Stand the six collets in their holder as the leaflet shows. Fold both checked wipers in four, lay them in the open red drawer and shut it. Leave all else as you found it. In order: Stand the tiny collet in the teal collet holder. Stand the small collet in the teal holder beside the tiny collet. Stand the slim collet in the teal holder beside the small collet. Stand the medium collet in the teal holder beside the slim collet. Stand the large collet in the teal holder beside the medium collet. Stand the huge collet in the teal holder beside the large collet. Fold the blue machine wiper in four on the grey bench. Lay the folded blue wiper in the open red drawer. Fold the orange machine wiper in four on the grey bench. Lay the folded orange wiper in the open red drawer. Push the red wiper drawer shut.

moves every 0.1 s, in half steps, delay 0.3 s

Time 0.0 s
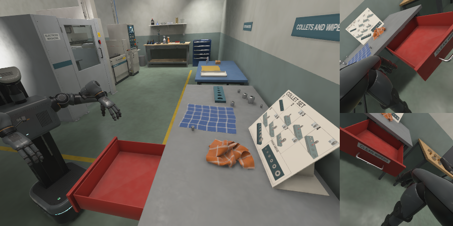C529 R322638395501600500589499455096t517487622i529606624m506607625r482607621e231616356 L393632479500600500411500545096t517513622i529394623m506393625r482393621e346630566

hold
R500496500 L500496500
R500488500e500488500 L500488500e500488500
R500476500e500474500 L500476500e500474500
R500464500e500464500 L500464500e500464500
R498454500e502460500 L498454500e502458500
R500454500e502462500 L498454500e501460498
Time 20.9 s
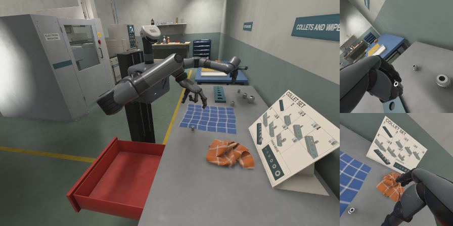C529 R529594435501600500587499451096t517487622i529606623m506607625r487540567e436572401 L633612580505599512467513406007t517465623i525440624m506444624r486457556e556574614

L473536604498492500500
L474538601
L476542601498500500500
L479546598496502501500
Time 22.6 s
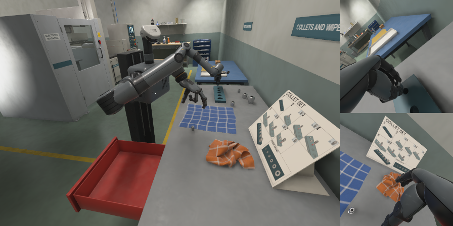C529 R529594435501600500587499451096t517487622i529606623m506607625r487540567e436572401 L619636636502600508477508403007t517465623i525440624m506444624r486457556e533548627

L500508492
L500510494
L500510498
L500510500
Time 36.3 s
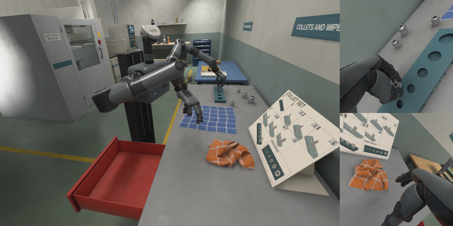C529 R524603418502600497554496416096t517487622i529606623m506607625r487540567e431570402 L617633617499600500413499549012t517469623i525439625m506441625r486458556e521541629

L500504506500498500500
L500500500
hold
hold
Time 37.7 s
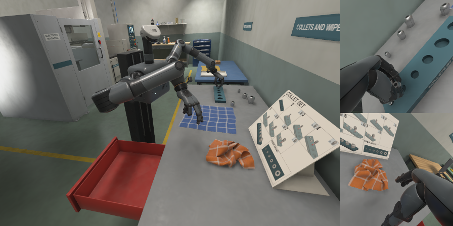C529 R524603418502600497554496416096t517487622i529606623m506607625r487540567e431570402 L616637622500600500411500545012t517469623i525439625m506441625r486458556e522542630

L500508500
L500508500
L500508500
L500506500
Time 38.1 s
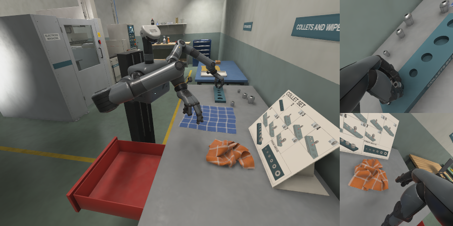C529 R524603418502600497554496416096t517487622i529606623m506607625r487540567e431570402 L616640622500600500411500545012t517469623i525439625m506441625r486458556e523543630

L500500500
hold
L500500500
hold
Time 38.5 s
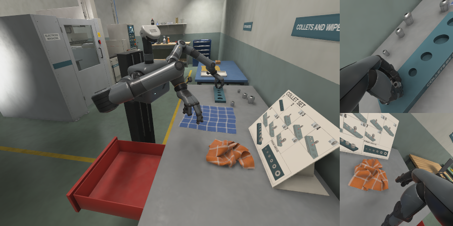C529 R524603418502600497554496416096t517487622i529606623m506607625r487540567e431570402 L616641622500600500411500545012t517469623i525439625m506441625r486458556e523544630

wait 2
Lt501492498i500504499m500503499
Lt500499500i500501500m500501500
Lt500501500i500499500m500499500
Lt500501500i500498500m500498500
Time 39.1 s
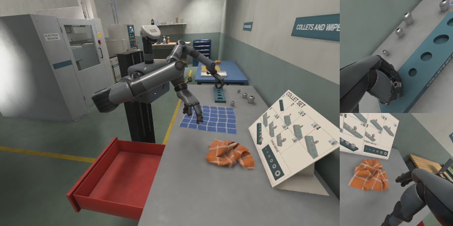C529 R524603418502600497554496416096t517487622i529606623m506607625r487540567e431570402 L616641622500600500411500545013t517469623i525439625m506441625r486458556e523543630

Lt500501500i500498500m500498500
Lt500502500i500497500m500497500
Lt500504500i500495500m500496500
hold
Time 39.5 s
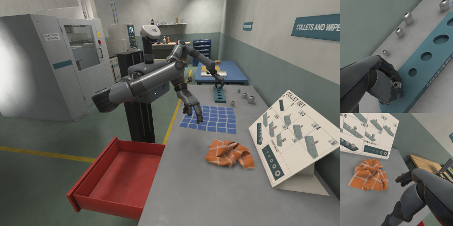C529 R524603418502600497554496416096t517487622i529606623m506607625r487540567e431570402 L616641622500600500411500545017t517471624i525437625m506438625r486458556e523543630

Li500498500
hold
L498496500t500503500i500496500m500495500r500501503
L498488500t500509500i501490500m500490500r500502506
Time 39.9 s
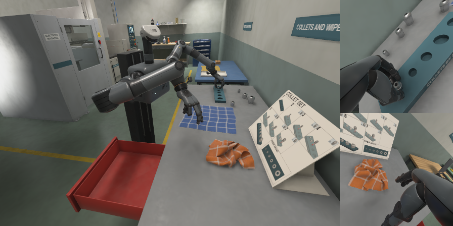C529 R524603418502600497554496416096t517487622i529606623m506607625r487540567e431570402 L616641622500600500411500545024t517474624i525433625m506434625r486458556e523543630

L504474499t500510500i501489500m500489500r500502506
L517460494498498500500t500507500i501493500r500501506
L535456485498494499500i500498500r500500505
L565470473500488498500
L588488463500486498500
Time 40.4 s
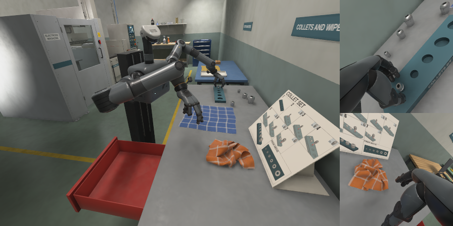C529 R524603418502600497554496416096t517487622i529606623m506607625r487540567e431570402 L617637622500600500411500545043t517483624i526423625m506424625r487460562e522543630

L600500456500484498500
L603502457500482498500
L599504458499482496500
L591504460499484496500
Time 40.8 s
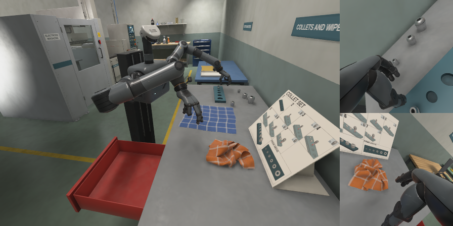C529 R524603418502600497554496416096t517487622i529606623m506607625r487540567e431570402 L632631616501600499407501538046t516485624i526422625m506422625r487460566e528545629

L580504465499486496500
L563502474501488496500
L543502483501492496500
L524500490
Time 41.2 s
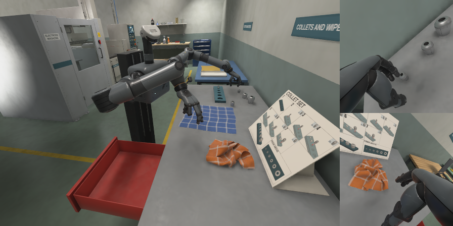C529 R524603418502600497554496416096t517487622i529606623m506607625r487540567e431570402 L654632607501600498403502525046t516485624i526422625m506422625r487460566e544562624

L509500496501498498500
hold
hold
L500500500500500500500
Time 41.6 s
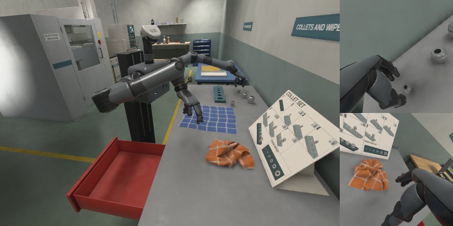C529 R524603418502600497554496416096t517487622i529606623m506607625r487540567e431570402 L660632604503600499402503521046t516485624i526422625m506422625r487460566e548566621

L500502500
L499506496
L499514494
L498524492
L498532492t500494500i500505500m500505500
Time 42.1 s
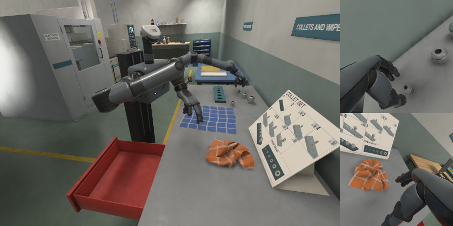C529 R524603418502600497554496416096t517487622i529606623m506607625r487540567e431570402 L660633604503600499402503520046t516485624i526422625m506422625r487460566e548566621

L499534494
L500532498t500498500i500501500m500501500
L500524500t501494499i500503500m500503499r500500499
L500514500t500499500i500501500m500502500r500500501
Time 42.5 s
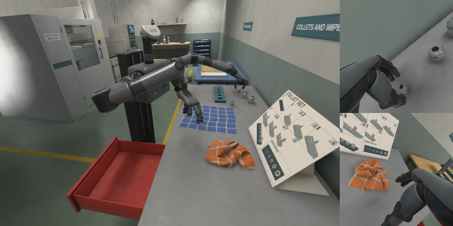C529 R524603418502600497554496416096t517487622i529606623m506607625r487540567e431570402 L660638603503600499402503520040t516482624i526425625m506425625r487460566e549569621

Lt501494499i500504499m500505499r500500499
L498500500t500501500i500501500m500501500r500500501
Lt500500501i500501500m500502500
Lt500497500i500504500m500505500
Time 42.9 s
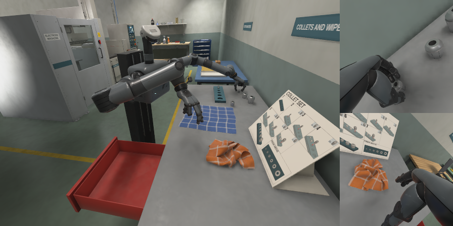C529 R524603418502600497554496416096t517487622i529606623m506607625r487540567e431570402 L660643603503600499402503520033t517477623i526427625m506428625r487460566e550570620

Lt500496500
Lt500495500i500504500m500505500
Lt500496500i500504500m500505500
Lt500496500i500504500m500505500
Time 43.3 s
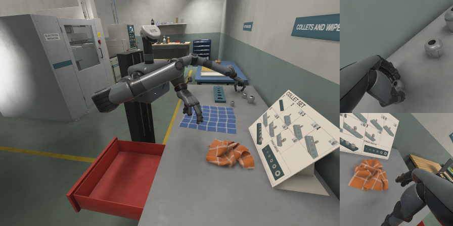C529 R524603418502600497554496416096t517487622i529606623m506607625r487540567e431570402 L660643603503600499402503520029t517476624i526430624m506431625r487460567e550570621

Lt500501500i500504500m500500499
Lt500497499i500501500m500501499
Lt500491497i500502499m500504498r500500498
Lt501487497i500503499m500506499r500500497
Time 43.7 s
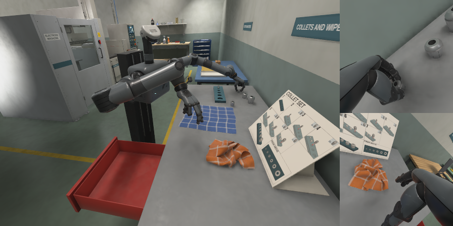C529 R524603418502600497554496416096t517487622i529606623m506607625r487540567e431570402 L660643603503600499402503520020t517472624i525435625m506437625r487460567e550570621

Lt501489498i500504499r500500497
Lt501490498i500505499m500505498r500500497
Lm500506498r500500497
Lt501490497r500500497
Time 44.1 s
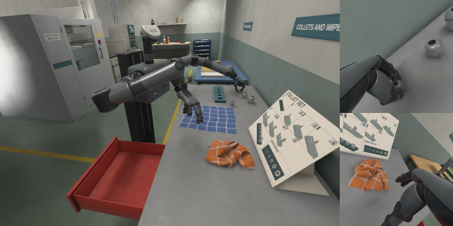C529 R524603418502600497554496416096t517487622i529606623m506607625r487540567e431570402 L660643603503600499402503520018t517470623i525435624m506437624r487460565e550570621

Li500506498r500500497
Lt501489497r500500497
L500492500m500506497
L500482500r500499498
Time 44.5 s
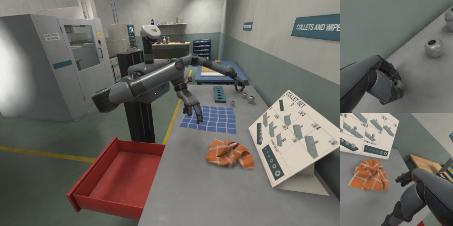C529 R524603418502600497554496416096t517487622i529606623m506607625r487540567e431570402 L660643603503600499402503520017t517470623i525435625m506438625r487460561e550570621

L485468500500502498500
L467460498499506496500
L436462502499512496500t501487496r500499499
L411472508499516496500t501486496i499507499m500507498
